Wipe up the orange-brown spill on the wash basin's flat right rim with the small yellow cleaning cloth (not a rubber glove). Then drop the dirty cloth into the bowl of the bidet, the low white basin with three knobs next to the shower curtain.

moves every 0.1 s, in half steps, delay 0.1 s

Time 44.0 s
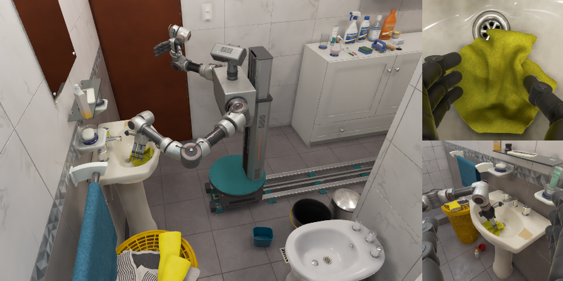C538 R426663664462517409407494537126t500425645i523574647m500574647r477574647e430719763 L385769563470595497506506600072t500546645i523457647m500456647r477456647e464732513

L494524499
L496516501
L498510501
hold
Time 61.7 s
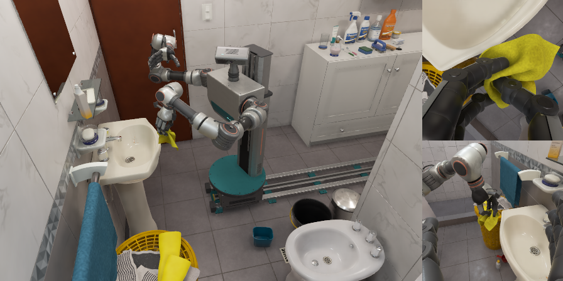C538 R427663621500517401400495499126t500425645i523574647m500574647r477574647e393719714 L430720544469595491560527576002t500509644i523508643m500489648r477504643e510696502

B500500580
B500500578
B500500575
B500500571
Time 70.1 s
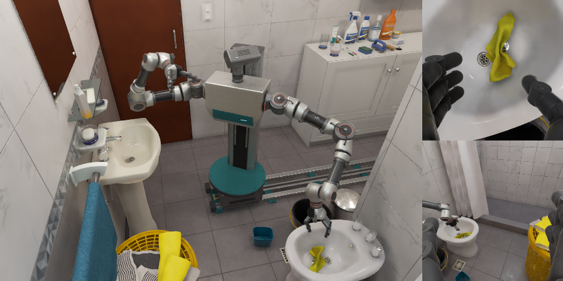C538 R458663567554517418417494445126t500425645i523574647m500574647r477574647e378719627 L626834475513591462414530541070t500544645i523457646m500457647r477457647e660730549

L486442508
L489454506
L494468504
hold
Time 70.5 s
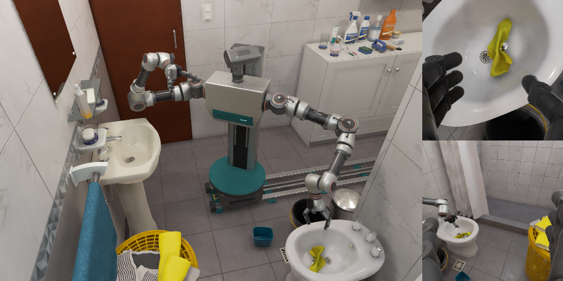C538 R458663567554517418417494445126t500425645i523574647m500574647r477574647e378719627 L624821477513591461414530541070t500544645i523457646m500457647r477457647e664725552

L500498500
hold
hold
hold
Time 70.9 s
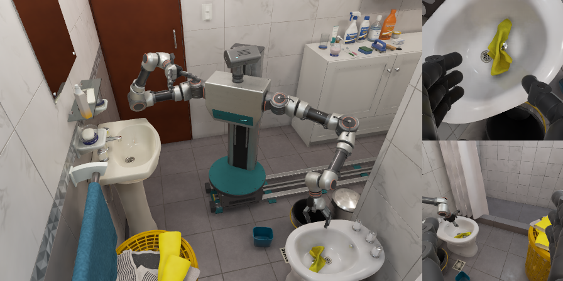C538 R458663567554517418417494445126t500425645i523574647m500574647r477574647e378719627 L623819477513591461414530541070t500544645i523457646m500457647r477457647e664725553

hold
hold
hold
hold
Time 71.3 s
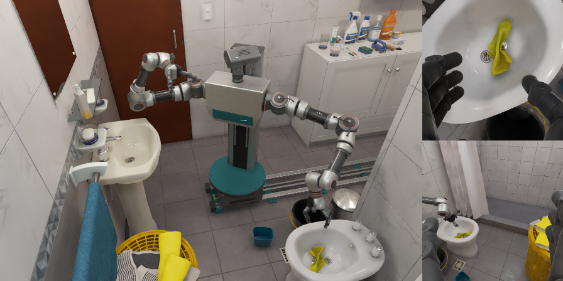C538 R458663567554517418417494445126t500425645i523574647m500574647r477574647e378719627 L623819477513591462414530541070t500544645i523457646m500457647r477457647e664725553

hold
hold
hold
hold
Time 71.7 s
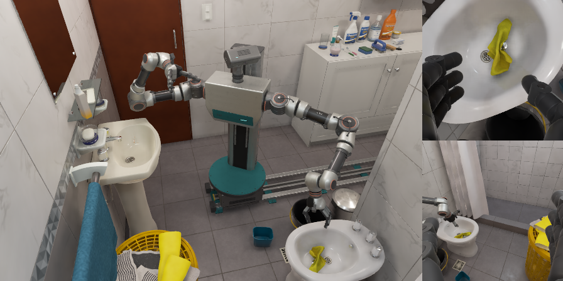C538 R458663567554517418417494445126t500425645i523574647m500574647r477574647e378719627 L623819477513591462414530541070t500544645i523457646m500457647r477457647e664725553

hold
hold
hold
hold
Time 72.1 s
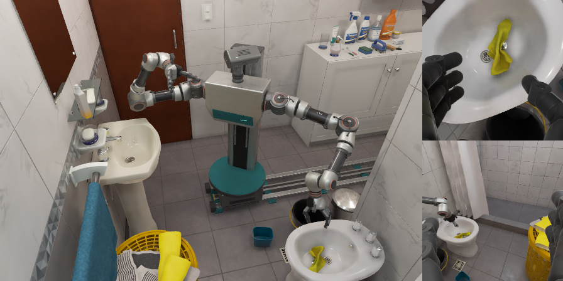C538 R458663567554517418417494445126t500425645i523574647m500574647r477574647e378719627 L623819477513591462414530541070t500544645i523457646m500457647r477457647e664725553

hold
hold
hold
hold
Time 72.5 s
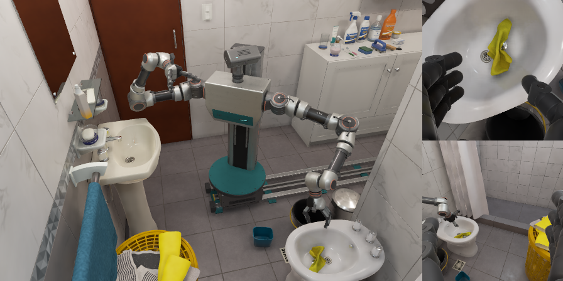C538 R458663567554517418417494445126t500425645i523574647m500574647r477574647e378719627 L623819477513591462414530541070t500544645i523457646m500457647r477457647e664725553

done
